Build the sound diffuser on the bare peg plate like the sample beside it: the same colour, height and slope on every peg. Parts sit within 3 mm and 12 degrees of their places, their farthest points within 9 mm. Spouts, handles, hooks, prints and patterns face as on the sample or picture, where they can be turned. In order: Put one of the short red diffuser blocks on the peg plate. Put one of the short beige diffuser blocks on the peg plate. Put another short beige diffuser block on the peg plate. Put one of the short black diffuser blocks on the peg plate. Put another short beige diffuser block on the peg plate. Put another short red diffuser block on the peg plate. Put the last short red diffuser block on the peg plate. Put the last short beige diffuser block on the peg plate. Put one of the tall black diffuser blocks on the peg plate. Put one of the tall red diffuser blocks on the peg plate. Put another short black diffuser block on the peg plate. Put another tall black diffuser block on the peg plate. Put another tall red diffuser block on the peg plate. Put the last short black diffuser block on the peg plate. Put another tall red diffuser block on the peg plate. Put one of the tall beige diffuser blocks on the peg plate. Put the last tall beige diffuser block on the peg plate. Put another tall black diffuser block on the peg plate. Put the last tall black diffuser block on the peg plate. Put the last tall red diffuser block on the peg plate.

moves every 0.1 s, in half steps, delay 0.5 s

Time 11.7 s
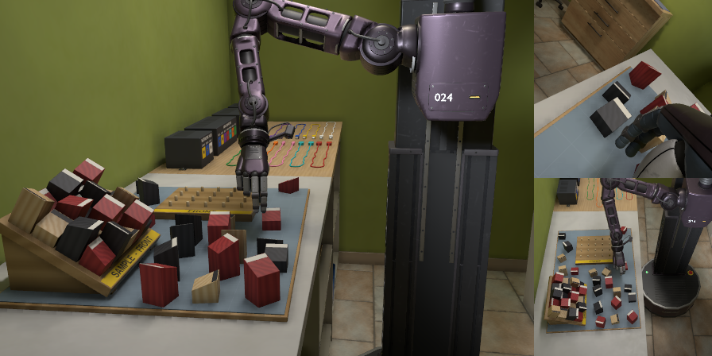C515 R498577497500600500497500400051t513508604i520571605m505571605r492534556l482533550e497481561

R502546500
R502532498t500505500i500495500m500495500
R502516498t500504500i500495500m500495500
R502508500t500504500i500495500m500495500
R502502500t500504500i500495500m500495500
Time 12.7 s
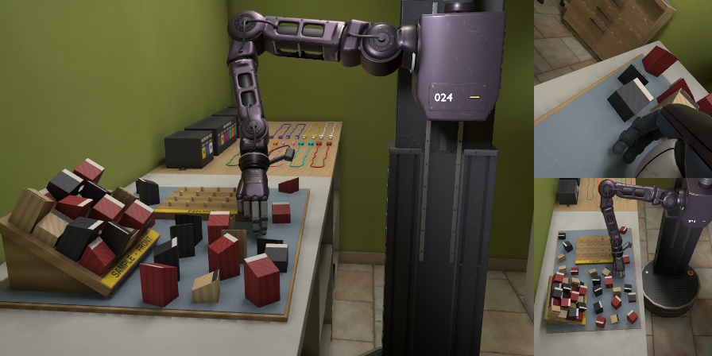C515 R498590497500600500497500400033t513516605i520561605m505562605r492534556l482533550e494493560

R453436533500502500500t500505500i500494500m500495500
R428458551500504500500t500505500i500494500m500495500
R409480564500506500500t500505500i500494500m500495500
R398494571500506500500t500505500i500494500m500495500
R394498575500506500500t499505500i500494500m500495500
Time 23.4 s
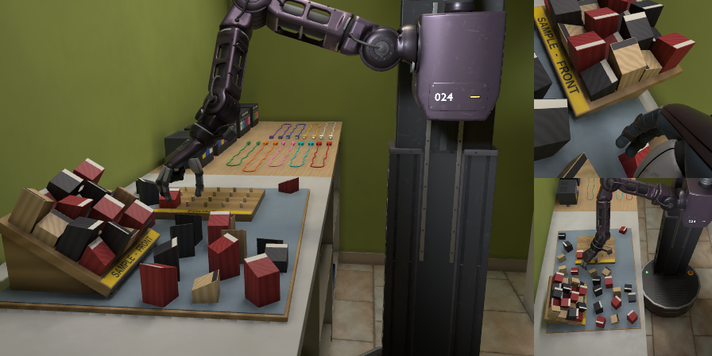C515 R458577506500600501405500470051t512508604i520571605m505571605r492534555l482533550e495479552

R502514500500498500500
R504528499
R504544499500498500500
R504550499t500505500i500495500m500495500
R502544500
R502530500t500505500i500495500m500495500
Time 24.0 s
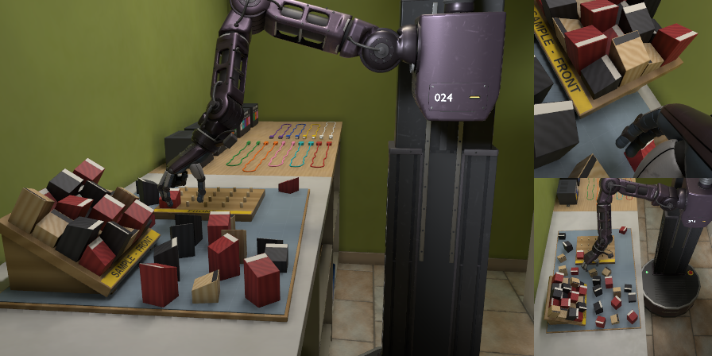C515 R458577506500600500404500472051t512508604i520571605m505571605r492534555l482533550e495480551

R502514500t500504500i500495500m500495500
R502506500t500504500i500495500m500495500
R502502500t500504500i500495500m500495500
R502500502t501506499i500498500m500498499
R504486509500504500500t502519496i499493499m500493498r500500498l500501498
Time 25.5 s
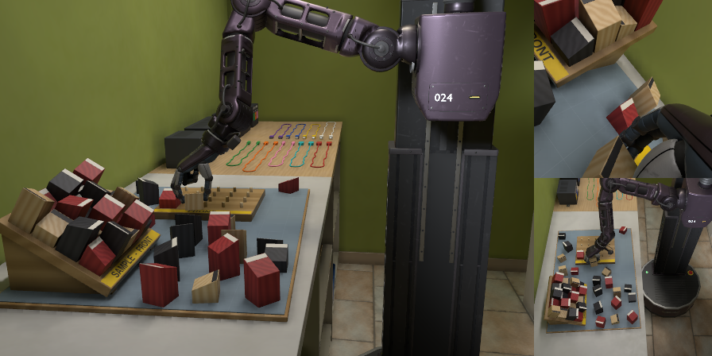C515 R463578523500600500400500497034t512516604i520562605m505562605r492534552l483533546e497475556

Rr500501499l500501499
hold
R502504500
R502514500500502500500t504531489r500501499
R502522498500504502500e488524492
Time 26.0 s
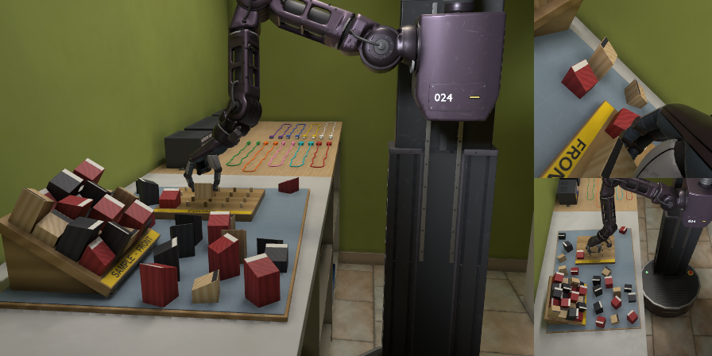C515 R465578533500600500401500514034t512516604i520562605m505562605r492534549l482534544e498474557

R502524498e488524490
R502520498
R502520500
R502522500
R502528500
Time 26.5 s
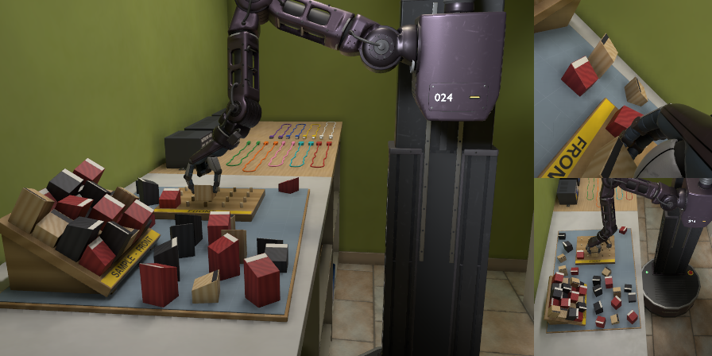C515 R465581533499600500401499516034t513516604i520562605m505562605r492535548l482535543e497476557

R502526498
hold
Rm499486496r499501499
hold
hold
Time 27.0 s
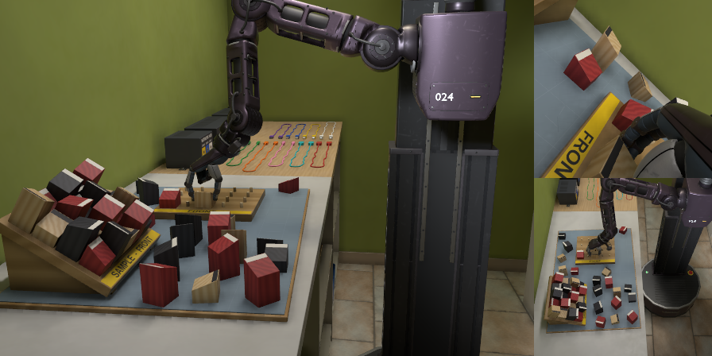C515 R465585533499600500401499516034t513515604i520562605m505562605r492535547l482535543e496480556

R502510500502496498500t501517496i499492498m500493498
R502506500502494498500t500499500i500499500m501500500r501500500
R502502500t500498500i500502500m500502500
R502498500t500497500i500504500m500504500
Rt500492500i500509500m500509500r500499502l500500501
R502492500i500507500m500507500r500498503l501498502
R502482498t499496500r500498505l500498504
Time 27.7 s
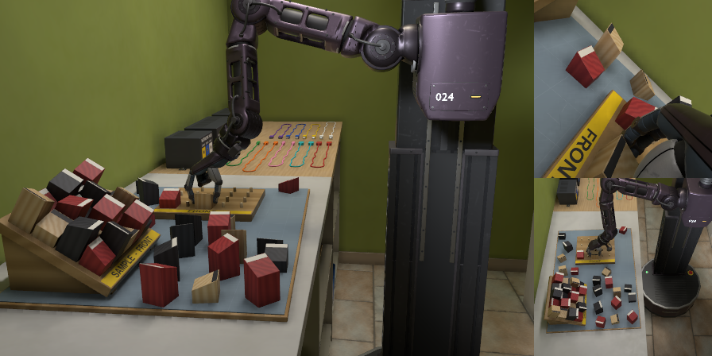C515 R465585533499600501401499515035t513514604i520562605m505562605r491536547l482535543e495481556

R500470498t499500500r499499503l500499503
R496456499500498498500t499502500
R486450501500494498500t500502500r500500502l500500501
R460464504500484500500l500500501
R432484509500476500500l500500501
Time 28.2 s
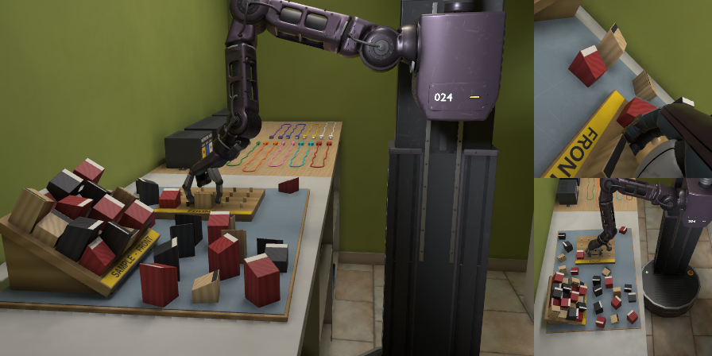C515 R465585534500600501401499513052t513506604i520571605m505570605r492534549l482534544e496479556

R401496513500466500500r500500502l500500501
R383498514500460500500r500500502l501500502
R373498516500456500500l501500502
R375498516498456502500
R379498515498458502500
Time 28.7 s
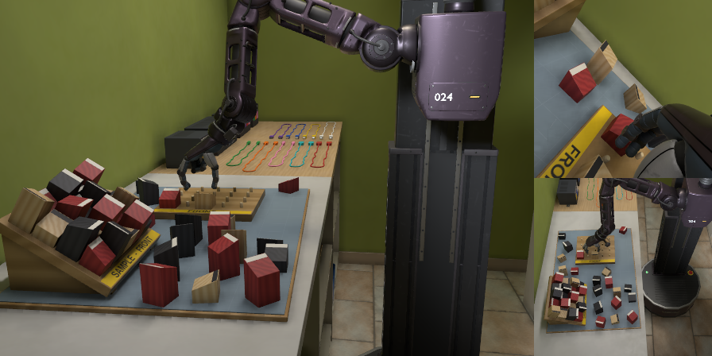C515 R460576534500600501400500507051t513507604i520571605m505571605r492534553l482533547e499472557

R392500513500462502500
R420504509500472502500
R450508506500482502500
R478506500
hold
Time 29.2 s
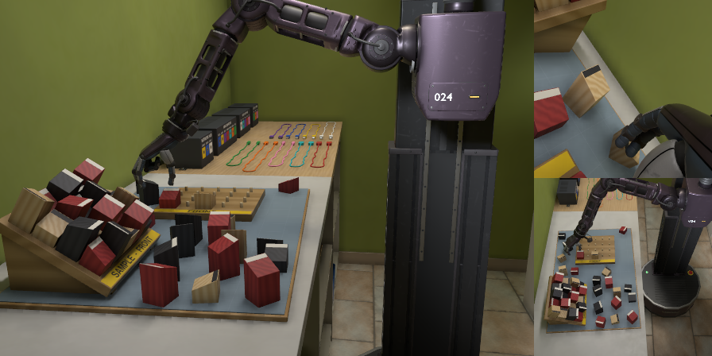C515 R431576538500600500404500473051t513508604i520571605m505571605r492534555l482533550e495484558

hold
hold
hold
R504514499
R504528499
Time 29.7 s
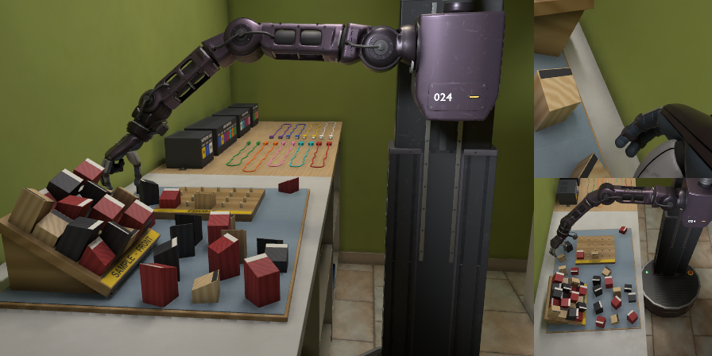C515 R415577540500600500410500456051t513508604i520571605m505571605r492534555l482533550e492497555

R504546499
R504550499t500506500i500495500m500495500
R504544499
R504528499t500505500i500495500
R504516499t500504500i500495500m500496500
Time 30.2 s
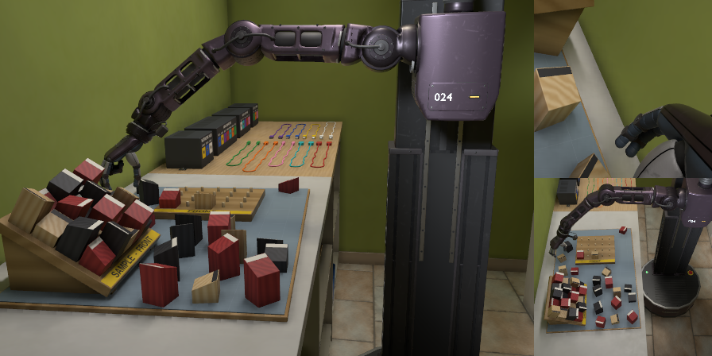C515 R416580540500600500410500456051t513508604i520571605m505571605r492534555l482533550e492499555

Rt500504500i500495500m500496500
R504502499t500504500i500495500m500496500
R502498500t500505500i499498500m500499500
R502488500t501517497i499493499m500494499r500500498l500500499
R504472499t503528492i498487497m500488496l500500498
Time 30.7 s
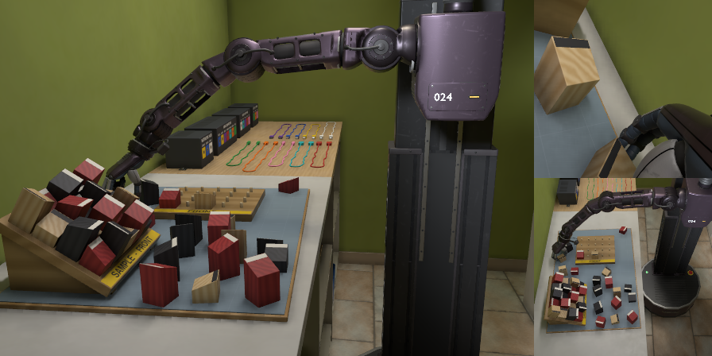C515 R416589540500600500410500456039t513514604i520564605m505565605r492534555l482533550e492508554

R504446499t503531490i499485496m500486495r500500497
R506426501500498500500t503531490i498482496m499484495l501500498
R515414505500488500500r500500498l501500498e508430523
R527418513500478500500r500500498e515432534
R536444519500470500500t503531489r500500498l500500498e516452540
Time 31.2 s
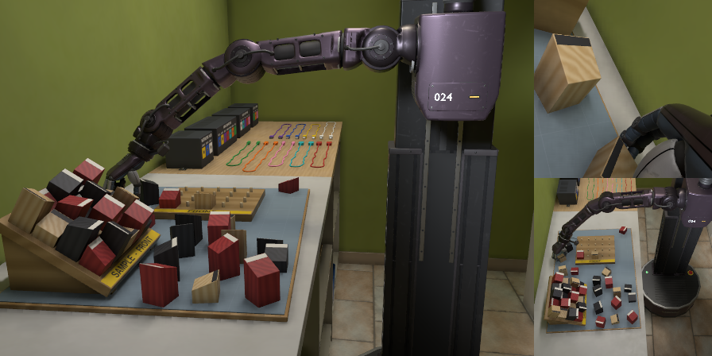C515 R416587540500600500410500456035t513516604i520563605m505564605r492534554l482533549e492506555

R541468523500466500500e515470536
R543486522500464498500r500500498l500500498
R546490526500460500500
R566496534500444500500
R586508545500426500500r499501499l500501499
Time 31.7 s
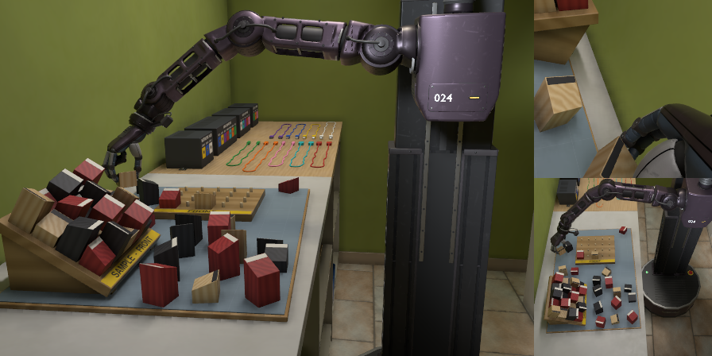C515 R420570542499600500416500446034t513516605i519562606m504562605r492534551l483533546e494490561

R591530552500420500500
R582548547502426498500
R563552533502444498500
R542540518502462498500t502531489i499483495r500501499l500501499
R522520508502482500500
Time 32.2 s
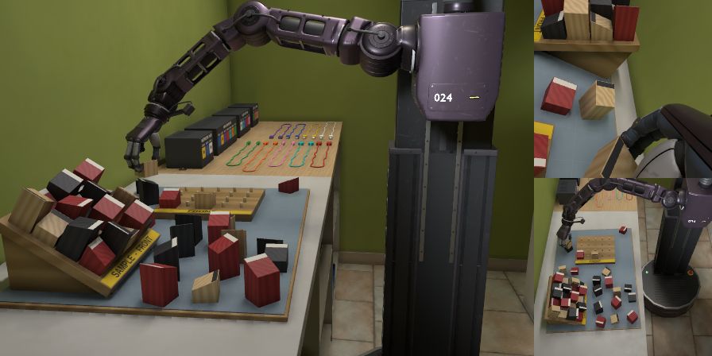C515 R434568550499600500446499416034t513516604i519563606m504563605r492534549l482533544e499487572

hold
hold
hold
hold
hold
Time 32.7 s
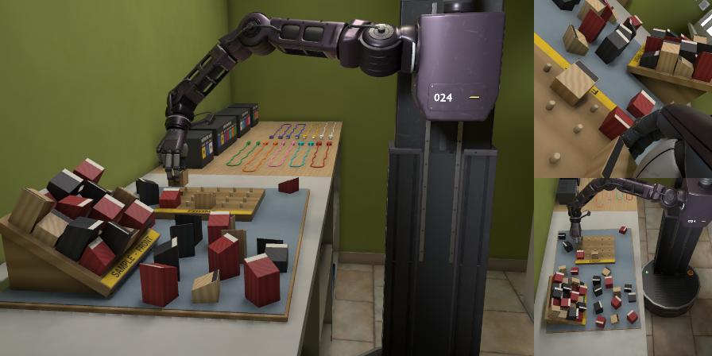C515 R447578558499600500485500401034t512516604i519562605m504563605r491535547l482535543e500493576

R503506495500502498500
R503514495
R503520495498502498500
R501522496
R504522497
R504522497
R504526497
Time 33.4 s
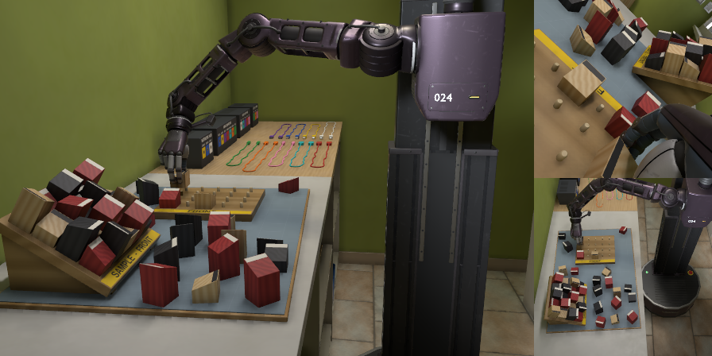C515 R447579558500600500485500401034t512516604i519562605m505563605r492535547l482535543e499494575

R502528498
R500522498
hold
R502512498
hold
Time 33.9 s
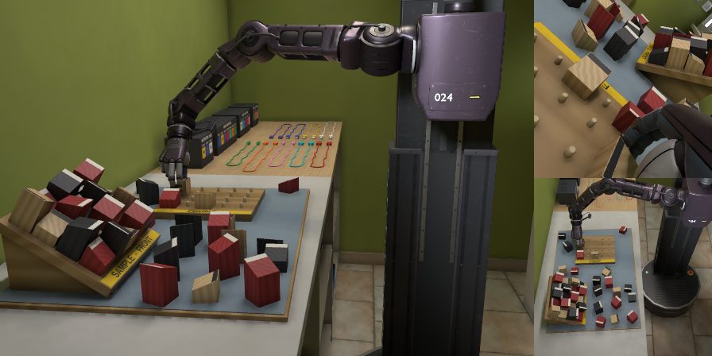C515 R447584558501600499484499401034t511516604i519562605m505563605r492535547l482535543e498499574

hold
R502508498t502517497i499492499m500493499
R502504498t500501500i500500501m500499500
R502502498t500498500i500502500m500502500
R504498497t500496500i500504500m500504500
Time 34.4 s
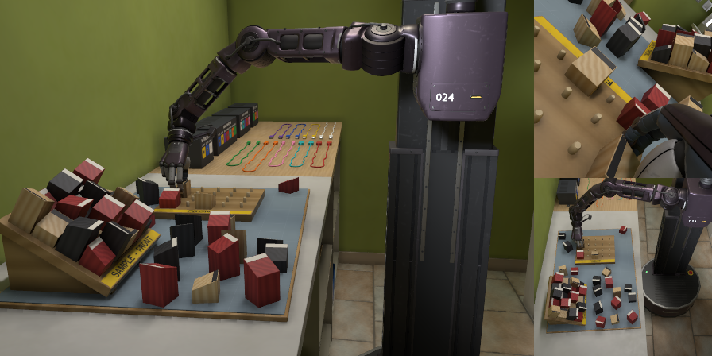C515 R447586557500600499484499401034t511515604i520562605m505562605r492535547l482535543e497500573

Rt500493500i500507500m500507500r500500501l500500501
R504490497t501497500i500504500m500504500
R502482498t501496500i500504500m500504500r500499505l500498504
R502470500502502500500t501499500r500500504l500499503
R499456504502508500500r500499503l501499504
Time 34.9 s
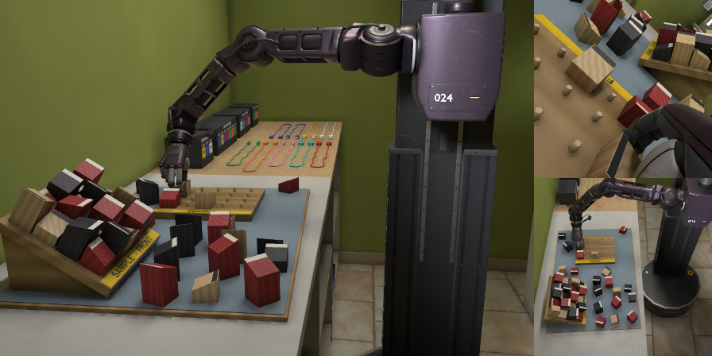C515 R447586557501600499484499401041t511512604i520565605m505566605r492535547l482535543e497500573

R491448508500518500500r500500502l501499503
R477460519500540500500
R463478532500560500500r500500502e511486516
R453494542500576500500l500500501e511496516
R446498547500586502500r500500502l500500501e505496507
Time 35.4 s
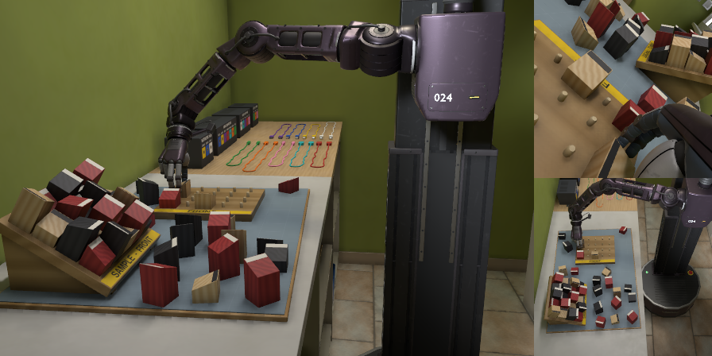C515 R447581558501600500482500402050t512508604i520570605m505571605r492534552l482534547e499495575

R446500547502590502500l500500501e497496494
R446500547502590500500
R446500547500590500500
R444498547502590502500
R448498545502584502500
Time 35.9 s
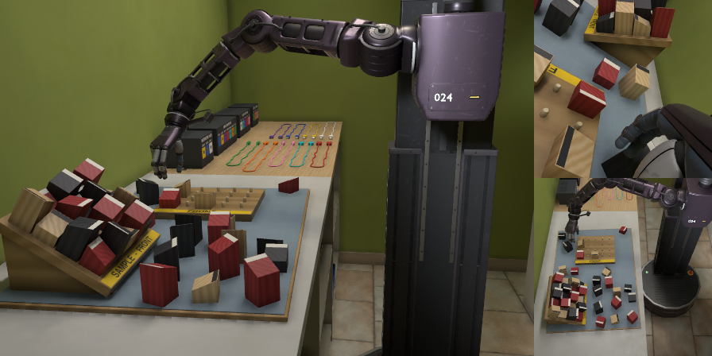C515 R438576566501600499437500423051t512507604i520570605m505571605r492534555l482533549e501491578

R453500540502576502500
R465504529502558502500
R477508519502538502500
R491506508500518500500
hold
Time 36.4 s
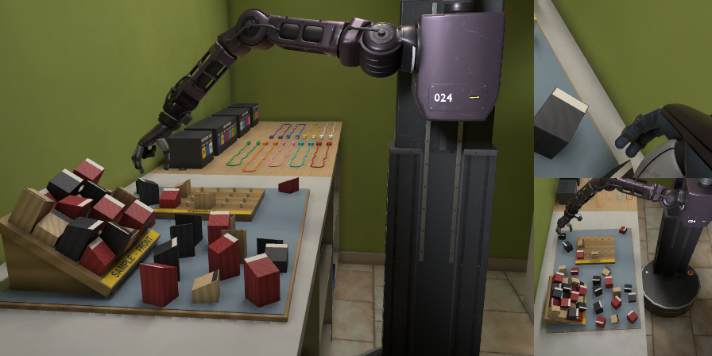C515 R424576578501600499401501486051t512507604i520570605m505571605r492534555l482533550e497491570

hold
hold
R502498498
R502500498
R504512499502500502500
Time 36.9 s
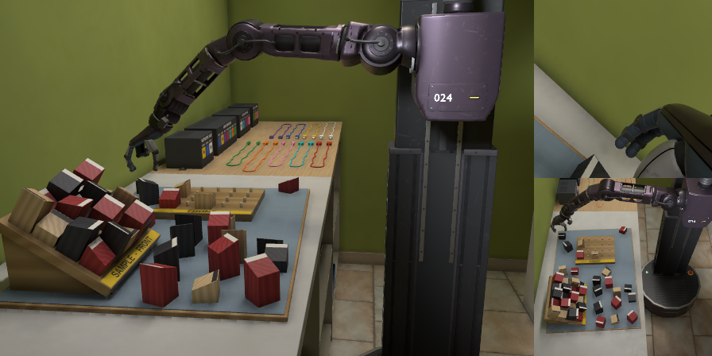C515 R419577583501600499401501516051t512507604i520570605m505571605r492534555l482533550e494496562

R504526499
R504542499500498502500
R502550500t500506500i500495500m501495500
R504542497
R503528495m500495500
R504514497t500504500i500495500m500495500
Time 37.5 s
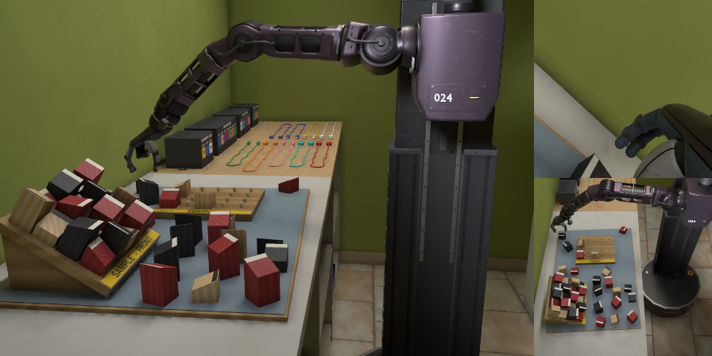C515 R419580583500600500401500516051t512507604i520570605m505571605r492534555l482533550e493498562

Rt500504500i500495500m500495500
R504502499t500504500i500495500m500498500
R506498499t501506499i500498499m500498499
R516488497500496500500t502519496i499493498m500493498r500500498l500500498
R526476495500490500500t503529492i499487497m499487496
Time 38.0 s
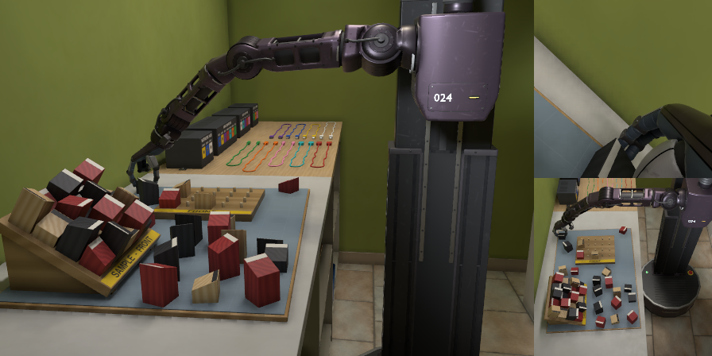C515 R418588583500600500401500515039t512513604i520565606m505565605r492534555l482533550e493507560

R537464493500484500500t503530491i499485497m499486496r500500498l501500498e508434521
R546462493500482500500t503530490i498483496m499484495r500500498l501501498e513432526
R549460492500480500500i498483496r500500498e519434537
R553464492500478500500r500500498l500500498e530438549
R578464491502468500500t502530490r500500498l500500498e547434574
